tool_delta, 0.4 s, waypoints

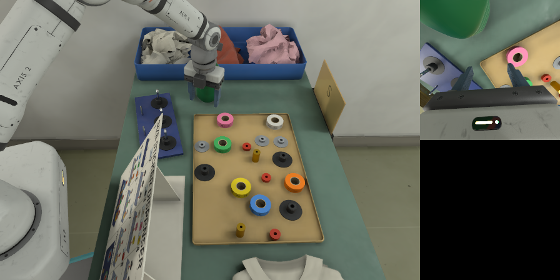R -11 639 740, 0 100 0, 93 0 -38, 73. Base. Camera 720, 1 75 66, 100 -1 0

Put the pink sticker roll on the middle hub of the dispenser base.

R503571531499500491500 B500500500
